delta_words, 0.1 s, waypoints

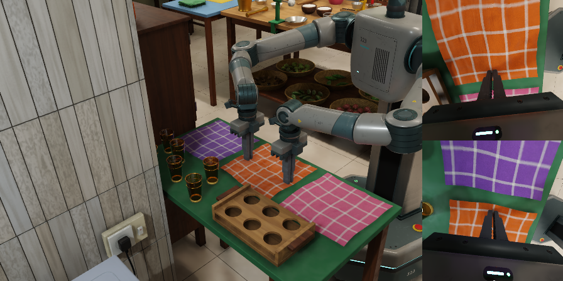R 82 885 1316, 0 100 0, 77 0 64, 5. L 208 885 1161, 0 100 0, 76 0 65, 5. Base. Camera 1648, -3 52 85, 100 7 0

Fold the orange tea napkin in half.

R down 3 tipaway 0 open 4 L right 1 down 3 tipaway 0 open 4 B500500500
